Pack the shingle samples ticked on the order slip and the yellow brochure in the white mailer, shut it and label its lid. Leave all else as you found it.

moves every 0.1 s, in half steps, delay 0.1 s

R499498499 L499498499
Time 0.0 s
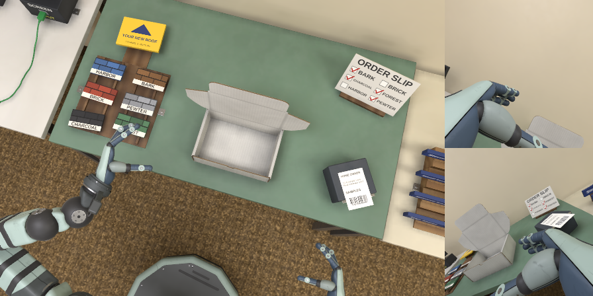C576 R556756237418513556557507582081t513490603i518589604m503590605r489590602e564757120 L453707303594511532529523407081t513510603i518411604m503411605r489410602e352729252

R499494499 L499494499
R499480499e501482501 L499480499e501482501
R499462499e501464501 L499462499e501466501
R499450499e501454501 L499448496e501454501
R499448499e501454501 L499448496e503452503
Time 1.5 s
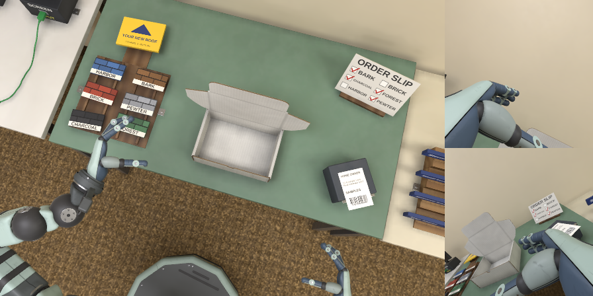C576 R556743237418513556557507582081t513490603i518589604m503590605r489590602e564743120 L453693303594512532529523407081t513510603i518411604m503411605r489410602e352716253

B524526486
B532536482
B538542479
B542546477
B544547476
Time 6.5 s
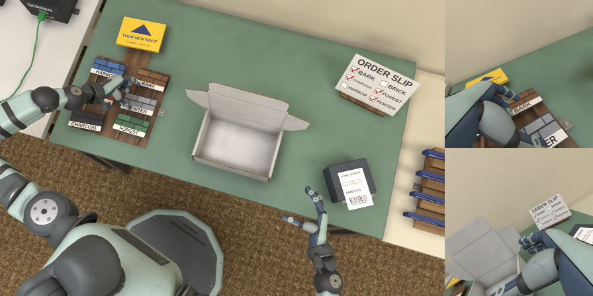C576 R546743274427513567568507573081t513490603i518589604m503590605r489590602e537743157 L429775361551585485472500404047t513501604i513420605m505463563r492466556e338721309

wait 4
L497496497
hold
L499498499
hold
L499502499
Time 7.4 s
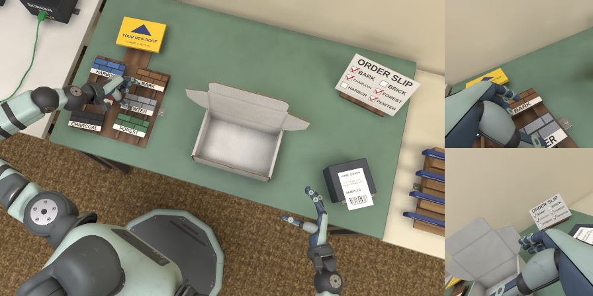C576 R546743273427513567568507573081t513490603i518589604m503590605r489590602e537743157 L429774361551585485472500404047t513501604i513420605m505463563r492466556e338721309

L499516499
L497534497
L497550497
L496560498
L496558498
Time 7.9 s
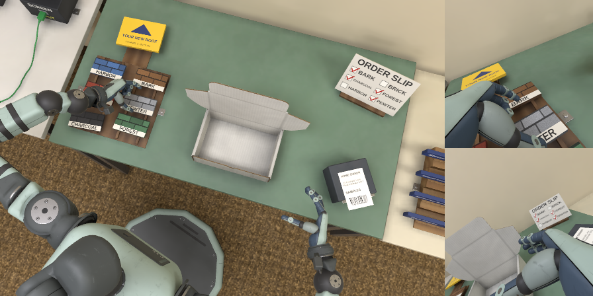C576 R546743273427513567568507573081t513490603i518589604m503590605r489590602e537743157 L428782361551585485472500404047t513501604i513420605m505463563r492466556e338722309

L497548500
L499538499
L499530499
L501516499
L500506497
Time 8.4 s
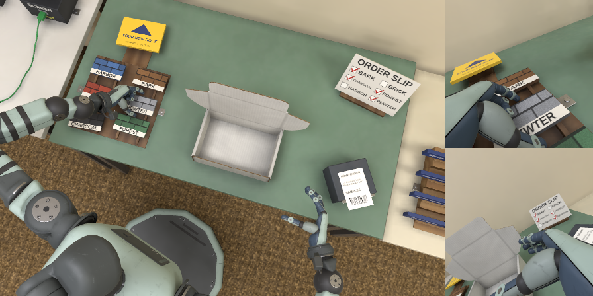C576 R546743274427513567568507573081t513490603i518589604m503590605r489590602e537743157 L428794361551585485472500404047t513501604i513420605m505463563r492466556e340724311

L499500499
hold
Lt500498500i500503500
Lt500494500i500506500
Lt500491500i500509500
Lt500489500i500506500
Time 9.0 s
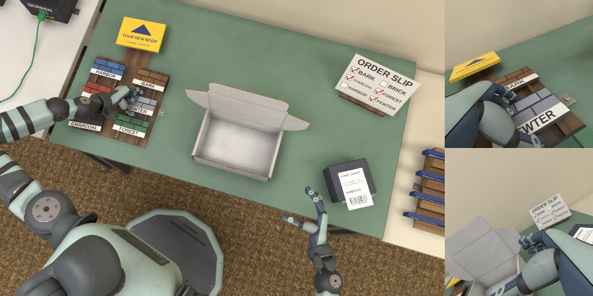C576 R546743273427513567568507573081t513490603i518589604m503590605r489590602e537743157 L428794360551585485472500404041t513498604i513425605m505463563r492466556e340724311

Lt500496500i500501500
Li500505500m500500499
Lt501492500i501513500m500500497r500500498
Lt501485499i501520498
L499494499t501483499m500500497r500500497
L499476499t501481498i501518498m500500497
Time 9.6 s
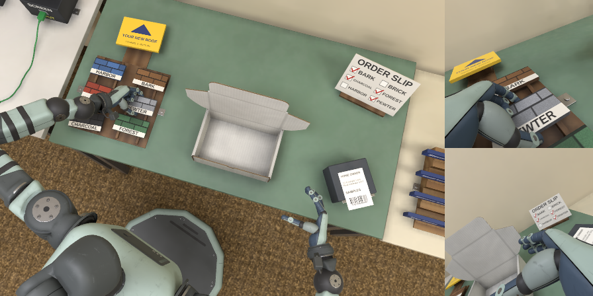C576 R546743274427513567568507573081t513490603i518589604m503590605r489590602e537743157 L428794361551585485472500404036t513494604i513429605m505463560r492466554e340724311

L500452497r500500498
L509428492m500500497r500500498
L522416485r500500498
L547426471
L570448458m500500498r500500498
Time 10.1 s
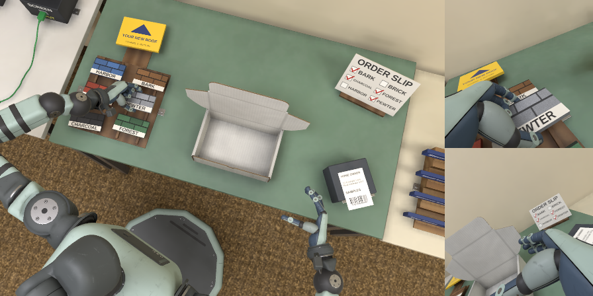C576 R546743273427513567568507573081t513490603i518589604m503590605r489590602e537743157 L430781359551585485472500404035t513494604i512429605m505463556r492466551e338722310

L586462451500502500500
L590468450
L593472450m500499498r500499498
L594476452
L595480453499500501500e610492570
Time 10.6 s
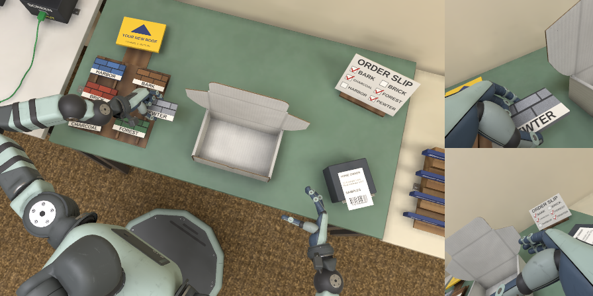C576 R547743274427513567568507573081t513490603i518589604m503590605r489590602e537743157 L451770348551585485471500404035t513494604i512429605m505463554r492465549e351722323

L595486456e619490565
L599492460e628490554
L602496463e633488541
L601500465e632490528
L600502468e628490515
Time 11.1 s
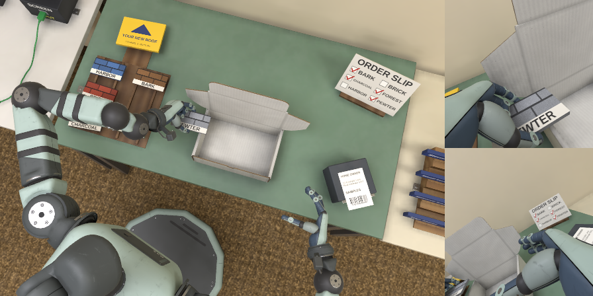C576 R547743274427513567569507572081t513490603i518589604m503590605r489590602e537743157 L477768337551585484471500404036t513494604i512429605m505462553r492465548e382719338

L600504468
L600502468e621478493
L596502469e610478484
L590502471e600490479
L573502476
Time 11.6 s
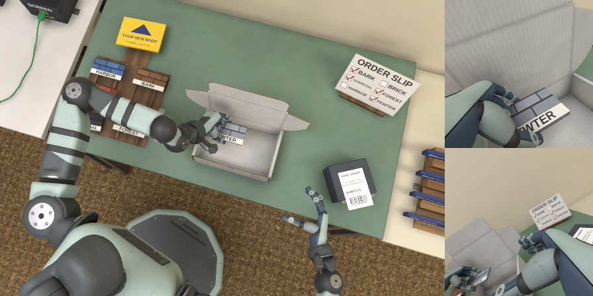C576 R547743273427513567568507573081t513490603i518589604m503590605r489590602e537743157 L501769329551585484471500404036t513494604i512429605m505462553r492465548e414714337

L549502485
L523500493t500482498r500499499
hold
hold
hold
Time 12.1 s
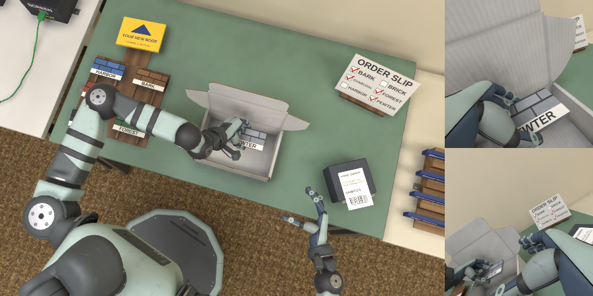C576 R547743273427513567569507572081t513490603i518589604m503590605r489590602e537743157 L515769325551585484471500404036t512494604i512429605m505462553r492464547e426714334

hold
hold
hold
L494498500
hold
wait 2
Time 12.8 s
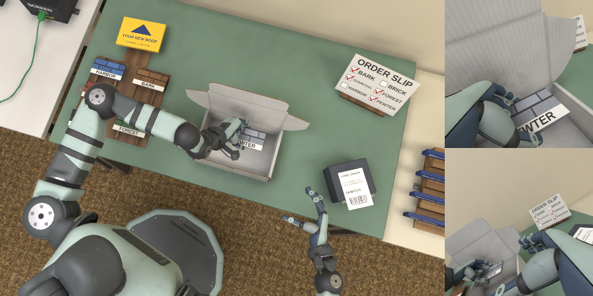C576 R547743273427513567568507573081t513490603i518589604m503590605r489590602e537743157 L515769325551585484471500404036t512494604i512429605m505462553r492464547e425714334

L499518499
L501542499
L500566500
L499576501e498552504
R497498500 L499578501
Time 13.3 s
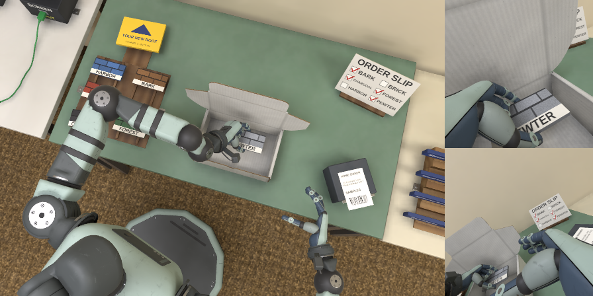C576 R547743273427513567568507573081t513490603i518589604m503590605r489590602e537743157 L515779325551585484471500404036t512494604i512429605m505462553r492464547e426719334

L497574500
L497556500
L496540498
L497518500
hold
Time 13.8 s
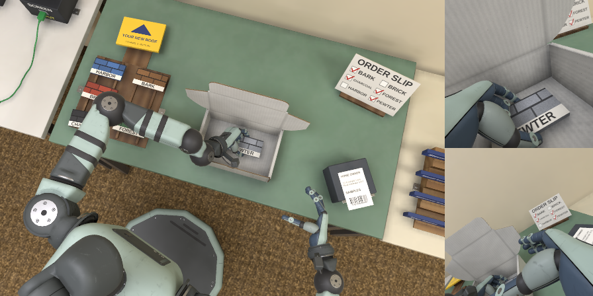C576 R547743273427513567568507573081t513490603i518589604m503590605r489590602e537743157 L515795325551585484471500404036t512494604i512429605m505462553r492464547e425729334

hold
Lt501486499i501514499
Lt500495500i500505500
Lt500501500i500499500
hold
Lt500501500
Lt500501500i500499500
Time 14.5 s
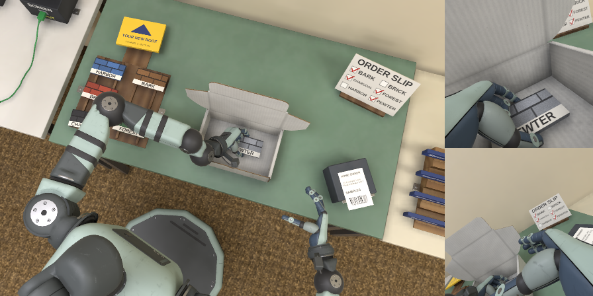C576 R547743273427513567568507573081t513490603i518589604m503590605r489590602e537743157 L515795325551585484471500404039t512496604i512427605m505462553r492464547e425729334

Lt500503500i500497500
Lt500507500i500493500m500501503r500501502
L499500499t500505500m500500505r500502505
Lm500500505r500502506
L499496499t501500500m500500505r500502505
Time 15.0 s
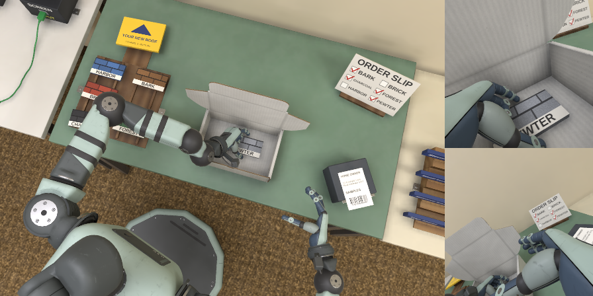C576 R547743273427513567568507573081t513490603i518589604m503590605r489590602e537743157 L515795325551585484471500404048t512502604i512420605m505463556r492465550e425729334

L497474500m500501504r500500504
L496446498m500501504r500500503
L496416498e501462504
L492400500
L469404507
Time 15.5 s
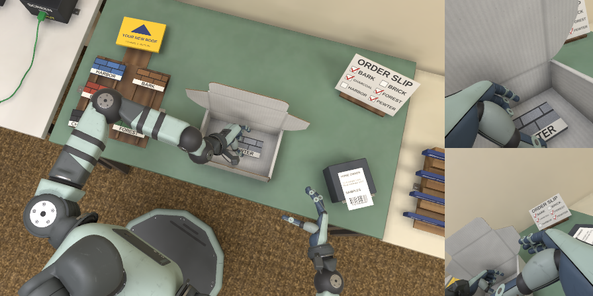C576 R547743273427513567568507573081t513490603i518589604m503590605r489590602e537743157 L515783324551585484471500404047t513502604i512420605m505464562r492466555e425724334

L440418514
L413450523
L397478527e403494521
L390494528e387510516
L388496529e379510507
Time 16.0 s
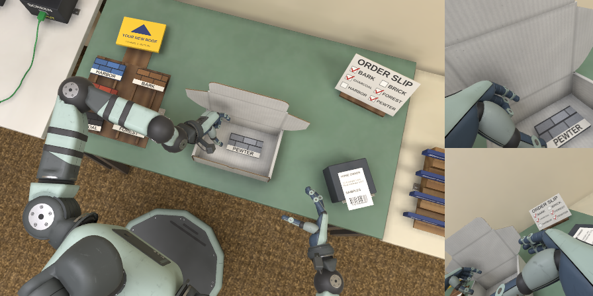C576 R547743273427513567568507573081t513490603i518589604m503590605r489590602e537743157 L497769330551585485471500404047t513502604i512420605m505464562r492466555e409714338

L388498526e374508496
L389500523e368516483
L389502521500502500500
L386506521
L386510518
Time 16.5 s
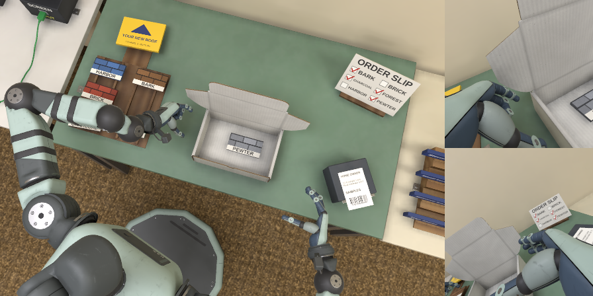C576 R547743273427513567568507573081t513490603i518589604m503590605r489590602e537743157 L468769337551585484470500405047t513502604i512420605m505464562r492466555e375718336

L388512514
L388514511500502500500
L386516509
L389516509501502499500
L396516508
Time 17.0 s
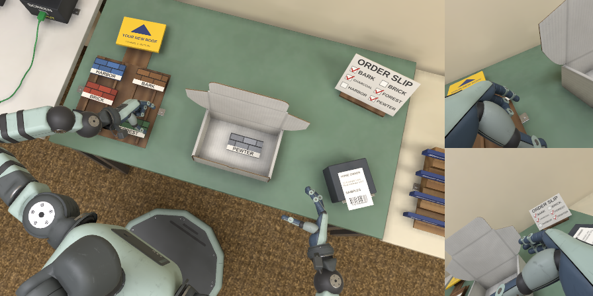C576 R547743274427513567568507573081t513490603i518589604m503590605r489590602e537743157 L442772340550585484470500405047t513502604i512420605m505464562r492466555e342721314

L415512508
L439508504
L470504503
L490502501
L497500500
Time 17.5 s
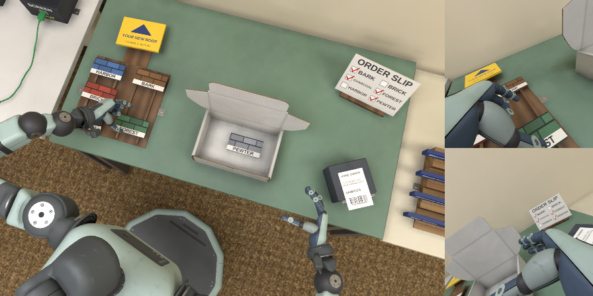C576 R546743273427513567568507573081t513490603i518589604m503590605r489590602e537743157 L423775342551585484469500405047t513502604i512420605m505464562r492466555e330722295

hold
L499502499
L499516499
L497532497
L496548498
L496558498
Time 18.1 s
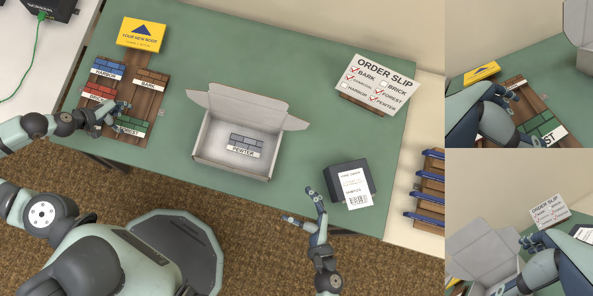C576 R547743274427513567568507573081t513490603i518589604m503590605r489590602e537743157 L423778342551585484469500405047t513502604i512420605m505464562r492466555e330722295

L496556498
L497546497
L499538499
L499530499
L499516499
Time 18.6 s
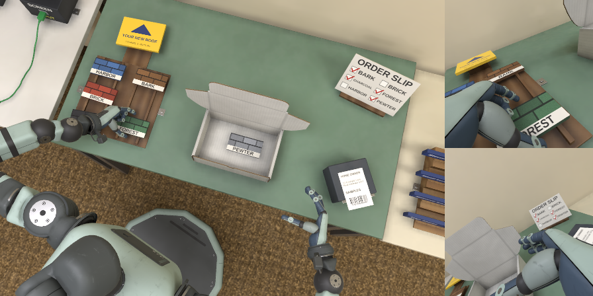C576 R547743274427513567568507573081t513490603i518589604m503590605r489590602e537743157 L422791342550585483469500405047t513502604i512420605m505464562r492466555e331723297

hold
hold
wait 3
L501500499
hold
hold
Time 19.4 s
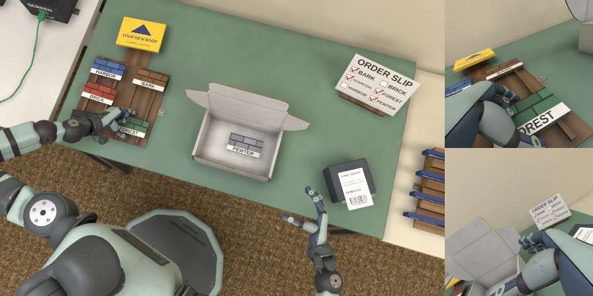C576 R547743274427513567568507573081t513490603i518589604m503590605r489590602e537743157 L422794342551585483469500405047t513502604i512420605m505464562r492466555e331723298

hold
Lt500495500i500504500
Lt500492500i500508500
Lt500489500i500510500
Lt500498500i500502500
Lt500493500i501507500m500500499r500500499
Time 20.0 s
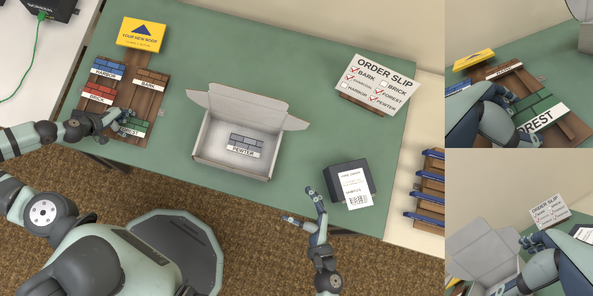C576 R547743274427513567568507573081t513490603i518589604m503590605r489590602e537743157 L422794342550585483469500405037t513495604i512427605m505464562r492466555e332723299

Lt500487500i501513500m500500497r500500497
Lt501482499i502518499
Lm500500497
L500486497t501481498i501518498m500500497r500500498
L500464497r500500498
L504440496m500500497r500500498e493490487
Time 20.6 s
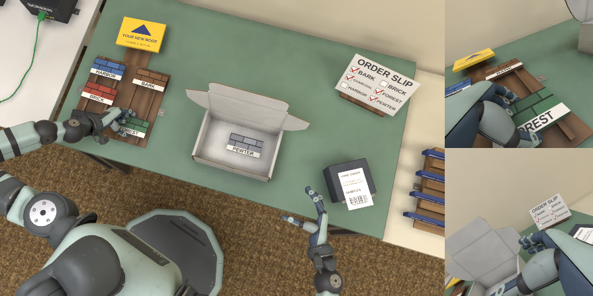C576 R547743274427513567568507573081t513490603i518589604m503590605r489590602e537743157 L422793342550585483469500405035t512494605i513428605m505463558r492466552e331723298

L514420495t502482498r500500498
L536420492
L566436489500498500500m500500498r500499498
L590456486
L600466485
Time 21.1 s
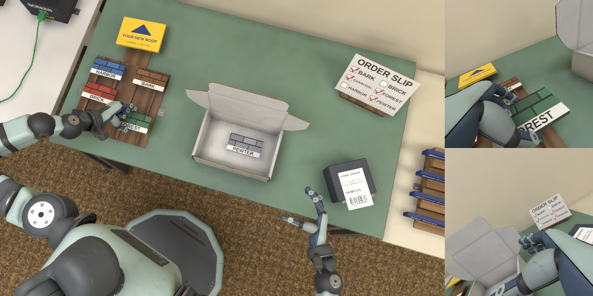C576 R546743273427513567568507573081t513490603i518589604m503590605r489590602e537743157 L430776341551585484470500405035t513493604i512428605m505463555r492466549e333722302

L603470482t501482498m500499499r500499499e593494613
Re500504500 L604474480499498501500e616490608
L603478479
L606482479
L604490480
